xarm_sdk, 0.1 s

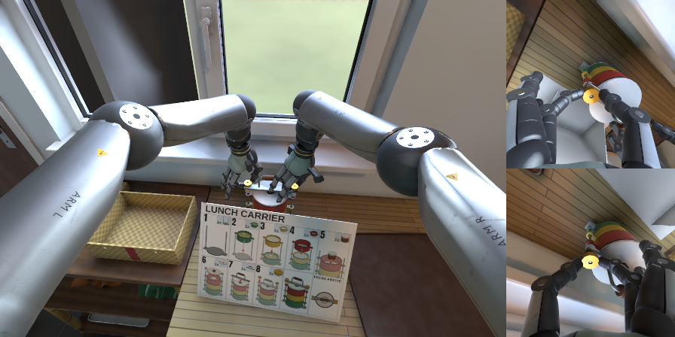R 720 -91 992, 8 6 -99, -59 81 0, 21, tips 0 -20 145, 23 78 145, 0 18 146, -23 78 145. L 725 67 993, 12 -9 -99, 51 -85 14, 21, tips 0 22 145, 23 -77 145, 0 -17 145, -23 -84 143. Base. Head 4 41. Camera 143 6 1564, 75 5 -66, 7 -100 0
right.set_servo_cartesian([719.7, -90.9, 992.3, 179.7, 6.0, -143.9])
right.set_gripper_position(141)
right.move_thumb(0.0, -20.3, 144.5)
right.move_index(23.0, 78.3, 144.7)
right.move_middle(0.0, 18.3, 146.3)
right.move_ring(-23.0, 78.2, 145.2)
left.set_servo_cartesian([724.8, 67.3, 992.5, 171.9, -2.9, 31.4])
left.set_gripper_position(141)
left.move_thumb(0.0, 21.5, 145.1)
left.move_index(23.0, -77.3, 145.3)
left.move_middle(0.0, -17.1, 145.3)
left.move_ring(-23.0, -83.8, 142.8)
base.move(0.0, 0.0, 0.0)
head.move(4.0, 40.9)

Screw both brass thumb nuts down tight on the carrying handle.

right.set_servo_cartesian([718.6, -90.6, 992.2, 181.3, 5.9, -127.7])
right.set_gripper_position(147)
right.move_thumb(0.0, -21.1, 144.5)
right.move_index(23.0, 78.4, 144.6)
right.move_middle(0.0, 19.1, 146.2)
right.move_ring(-23.0, 77.8, 145.4)
left.set_servo_cartesian([724.2, 65.5, 993.7, 171.2, -0.5, 47.9])
left.set_gripper_position(147)
left.move_thumb(0.0, 22.4, 145.0)
left.move_index(23.0, -77.2, 145.4)
left.move_middle(0.0, -17.8, 145.1)
left.move_ring(-23.0, -84.8, 142.8)
